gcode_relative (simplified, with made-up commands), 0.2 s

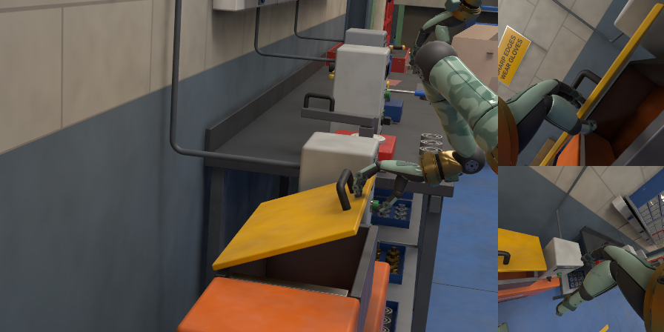R 444 26 1285, 0 0 -100, 100 0 0, 81, tips 13 -10 103, 18 89 104, 3 90 105. L 403 185 1033, 28 45 -85, -68 -54 -50, 35, tips 13 -15 104, 18 -62 105, 3 -63 105. Camera -689 1159 1459, 82 -52 -25, -52 -85 7

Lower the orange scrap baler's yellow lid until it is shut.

T2 G91 G1 X-9.5 Y-9.4 Z-34.0 A2.5 B1.4 C1.4 S33.2
